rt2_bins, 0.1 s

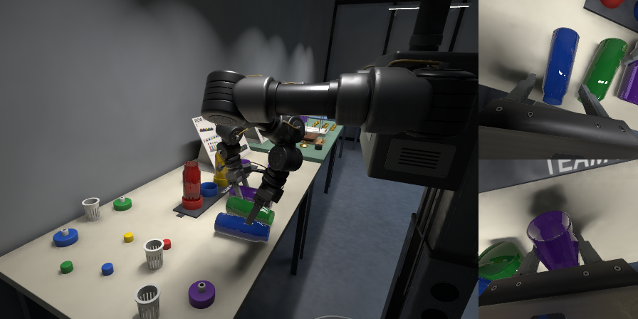R 519 -122 24, -37 1 -93, -3 -100 0, 65. L 412 102 98, 38 1 -93, 3 -100 0, 84. Base. Camera 219 799 537, 32 -88 -34, -93 -35 4

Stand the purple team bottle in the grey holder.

0 127 124 140 127 123 128 143 128 128 128 128 129 128 60 128 128 128
